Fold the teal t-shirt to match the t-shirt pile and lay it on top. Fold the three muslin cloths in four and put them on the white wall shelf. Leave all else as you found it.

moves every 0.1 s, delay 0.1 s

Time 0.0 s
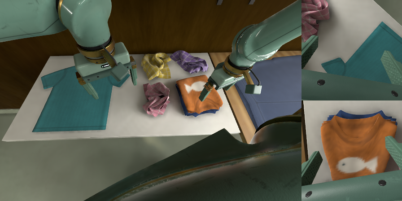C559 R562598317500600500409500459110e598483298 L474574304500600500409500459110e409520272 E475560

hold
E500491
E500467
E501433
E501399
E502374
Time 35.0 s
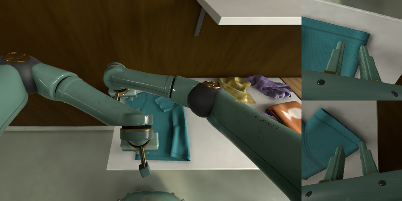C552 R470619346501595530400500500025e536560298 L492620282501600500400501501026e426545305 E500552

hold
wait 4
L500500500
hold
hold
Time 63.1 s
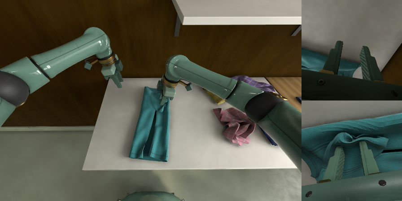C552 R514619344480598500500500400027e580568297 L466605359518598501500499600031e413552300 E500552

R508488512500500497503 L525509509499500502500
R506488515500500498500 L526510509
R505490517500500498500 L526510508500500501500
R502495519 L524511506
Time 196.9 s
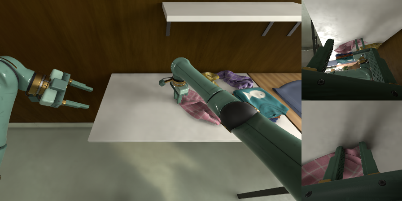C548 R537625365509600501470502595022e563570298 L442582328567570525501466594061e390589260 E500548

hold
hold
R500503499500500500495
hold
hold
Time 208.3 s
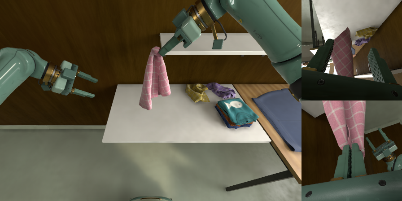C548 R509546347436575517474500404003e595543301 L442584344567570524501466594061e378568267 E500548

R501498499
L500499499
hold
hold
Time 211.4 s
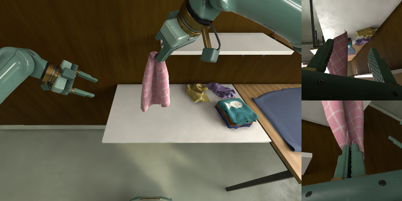C548 R507546335463584541423498436003e595524300 L442583344567570524501466594061e378568267 E500548

R499499490497513498500
R499499491497513498500
R499499491498513497500
R499500490498513497500
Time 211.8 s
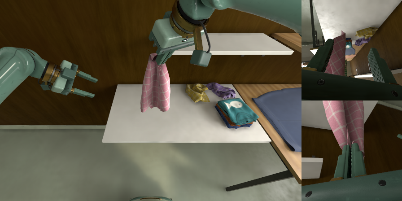C548 R507546331474586544413499451003e591516300 L442583344567570524501466594061e378568267 E500548

R499500490498513497500
R499499492498511498500
R500499494498508499500
R500499497499504499500
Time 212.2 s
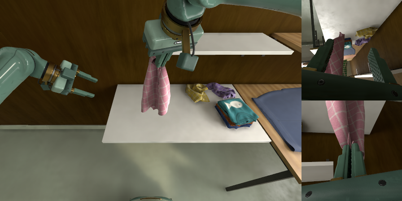C548 R506546328484588545406500466003e587509299 L442583344567570524501466594061e378568268 E500548

hold
hold
hold
R500500499
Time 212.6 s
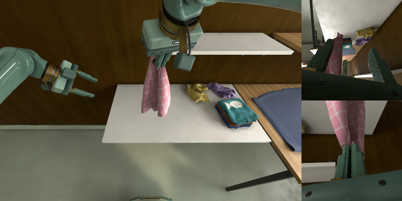C548 R506546328485588545406501467003e586508299 L442583344567570524501466594061e378568267 E500548

R500504499e501500499 L500504500e498502500
R500510500e501500497 L500510500e497506500
R500517501e502504497 L500518500e496513500
R500523501499500500500e502508498 L500522500e496518500
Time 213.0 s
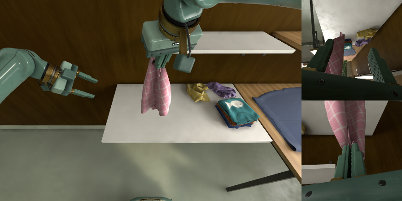C548 R506546327485588545406501467003e587505297 L442584343567570524501466594061e377567266 E500548

R501528500e502512500 L500528500e496522500
R500526500e501514501 L500527500e496521500
R500523500e501514501 L500524500e497520501
R500520499e500513501 L500519500e497519502
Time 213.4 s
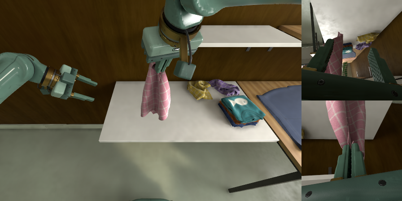C548 R506548324485589544406501467003e587501294 L442586340567570524501466594061e375567263 E500548

R500520499e501514502 L500520500e497519502
R500519500e501515502 L501520499e496518502
R500521500e501515502 L500521499e496519502
R500521499e501515502 L500521499e496520502
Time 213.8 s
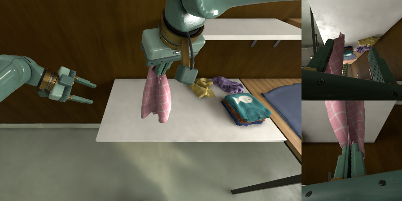C548 R506548321485588544406500467003e587498291 L442585336567570524501466594061e374566260 E500548

R500521499e500514502 L500521500e496520502
R500522499e500514502 L500521500e496519502
R500520498e500512501 L500519499e496518501
R500514498e500509499 L500514499e495515501
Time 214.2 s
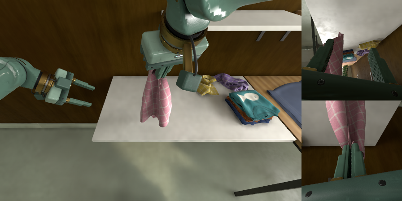C548 R506547316485588544406501467003e587495288 L442585332567570524501466594061e372564257 E500548

R500506498e500503496 L500507498e496509501
Re500499496 L500501499
hold
hold
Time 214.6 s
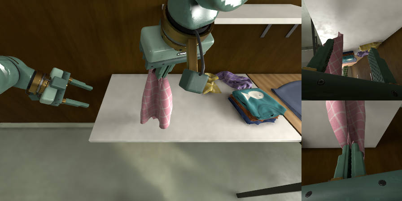C548 R506544314485588544406501467003e587491285 L442582330567570524501466594061e371562255 E500548

hold
hold
hold
R500500499501500500500
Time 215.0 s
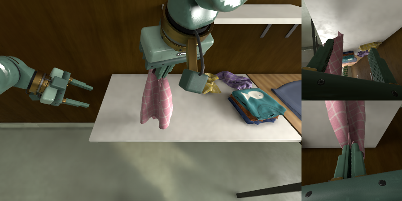C548 R506545314485589544406501467003e587491285 L442582330567570524501466594061e371562255 E500548

hold
hold
hold
hold
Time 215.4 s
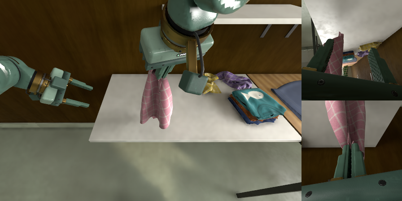C548 R506545314485588545406501467003e587491285 L442582330567570524501466594061e371562255 E500548

hold
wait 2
R501499500 L501500499500499500500
R501498502 L503500498500498499500
R502497504 L506500496499496497500
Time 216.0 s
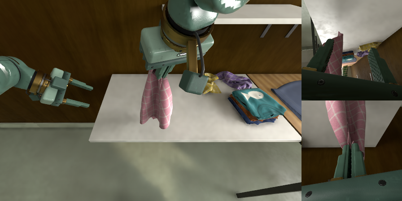C548 R506545314485588545406501467003e587491285 L443582329567569525500466594061e371562255 E500548

R502496507 L509501494497493494500
R503495509 L513502492496490492500
R503495510 L514502492496489492500
R503495510 L515501492496489491500
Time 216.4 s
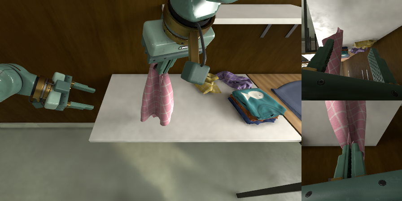C548 R507543318485588545406501467003e588492285 L448583327570564530485472595061e370563251 E500548

R503495510 L515501493496490491500
R503495509 L515502493495490492503
R503495509 L515502493495490492500
R503495509 L516501494496489491500
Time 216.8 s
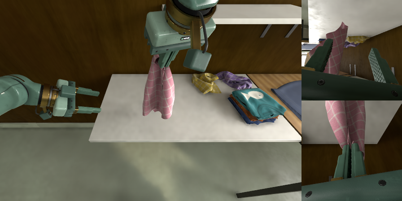C548 R508541322485588545406501467003e588493285 L454584324573558537468481593064e369563248 E500548

R503495509 L516501495496489491500
R503495509 L516502496496490492500
R503495509 L516502496496490492500
R502496508 L516502497496489492500
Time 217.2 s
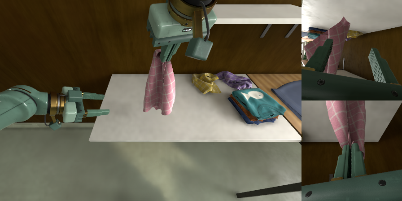C548 R510539326485588544406501466003e589494286 L461585322573551545452492587064e370566247 E500548

R502496507 L516502498497490492500
R502496507 L516502499499491493500
R503496507 L517502499502491494500
R502496507 L517502499504491495500
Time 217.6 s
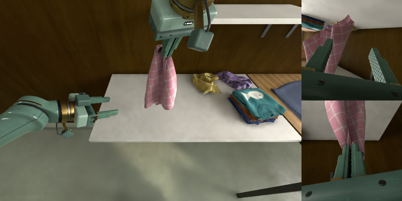C548 R510538329485588545406501467003e589494286 L467586322571545554440499580064e374575246 E500548

R502496507 L517502499504491496500
R502496507 L517502500505491496500
R502496506 L518502500505491496500
R502496506 L518502500505492496500
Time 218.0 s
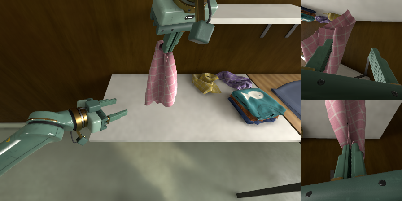C548 R511536332485588544406501467003e589495287 L474587322566536566430498571064e383589244 E500548

R502496506 L518502500505492496500
R502497506 L518503500504491496503
R502497506 L518502501504491496500
R502497506 L518502501505491496500
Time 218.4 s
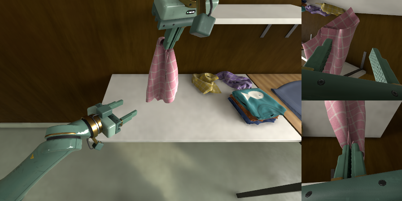C548 R512535335485588544406501466003e589495287 L482587323559528575422499562067e398603240 E500548

R502496505 L519502502505491496500
R502496505 L519502502505492496500
R501497504 L515501502504493496500
R500498503 L511501501503495497500
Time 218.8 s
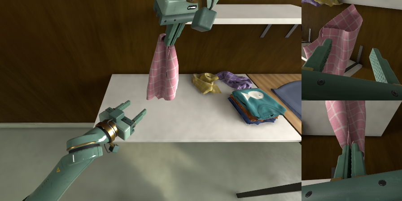C548 R513534337485588544406501466003e588495287 L488588324551519584415500552067e415612233 E500548

R500499501
L502500500
hold
hold
